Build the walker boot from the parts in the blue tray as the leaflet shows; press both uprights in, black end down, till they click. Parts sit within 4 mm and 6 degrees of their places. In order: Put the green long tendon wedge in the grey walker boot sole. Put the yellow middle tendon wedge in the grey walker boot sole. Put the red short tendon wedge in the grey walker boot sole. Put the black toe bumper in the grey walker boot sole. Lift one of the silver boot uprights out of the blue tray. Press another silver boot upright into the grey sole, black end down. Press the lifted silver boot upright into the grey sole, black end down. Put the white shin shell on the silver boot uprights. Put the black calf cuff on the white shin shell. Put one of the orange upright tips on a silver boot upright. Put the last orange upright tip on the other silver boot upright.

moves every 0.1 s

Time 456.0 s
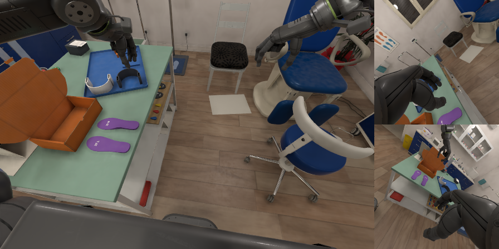C554 R560560346500600500407500536054t512506605i520572606m505573605r491534555l482533550e613534276 L458562353500600500492500400024t513479604i520443606m506443605r491466556l482468550e392526289 E508554

B545489517
B548488519
B551487520
B553487521
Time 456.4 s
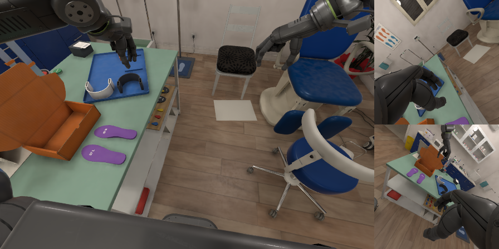C554 R560560346500600500407500536054t512506605i520572606m505573605r491534555l482533550e613534275 L458562354500600500492500400024t513479604i520443606m506443605r491466556l482468550e392526289 E508554

B555487522
B556486522
B557486523
B558486523
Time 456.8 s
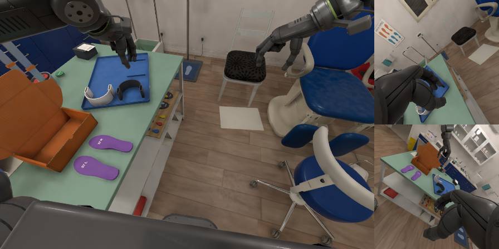C554 R560559346500600500407500536054t512506605i520572606m505573605r491534555l482533550e613534275 L458562353500600500492500400024t513479604i520443606m506443605r491466556l482468550e392526288 E508554

B557486522
B556486522
B555487522
B553487521
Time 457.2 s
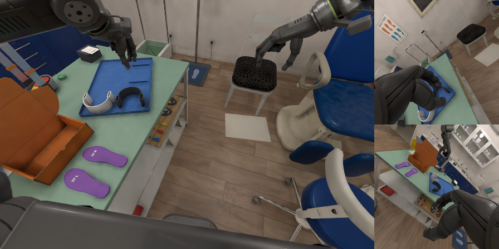C554 R560560346500600500407500536054t512506605i520572606m505573605r491534555l482533550e613534275 L457562353500600500492500400024t513479604i520443606m506443605r491466556l482468550e392526288 E508554

B550487520
B547488519
B544489517
B540490515
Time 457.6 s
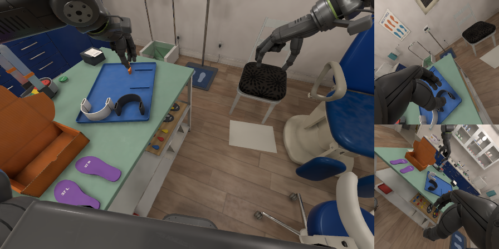C554 R560560346500600500407500536054t512506605i520572606m505573605r491534555l482533550e613534274 L457562353500600500492500400024t513479604i520443606m506443605r491466556l482468550e392526288 E508554

B536491514
B531492513
B526493511
B521495508
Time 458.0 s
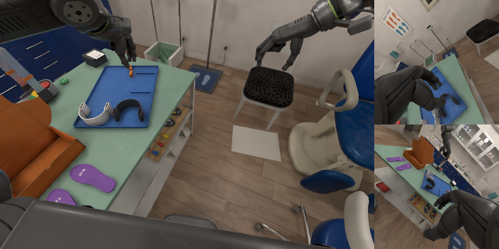C554 R560560345500600500407500536054t512506605i520572606m505573605r491534555l482533550e613534274 L457562353500600500492500400024t513479604i520443606m506443605r491466556l482468550e392526287 E508554

B516496506
B511497504
B506499502
hold
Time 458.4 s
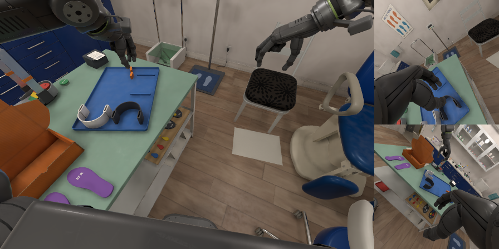C554 R560560345500600500407500536054t512506605i520572606m505573605r491534555l482533550e613534274 L457562353500600500492500400024t513479604i520443606m506443605r491466556l482468550e391526287 E508554

hold
hold
hold
hold
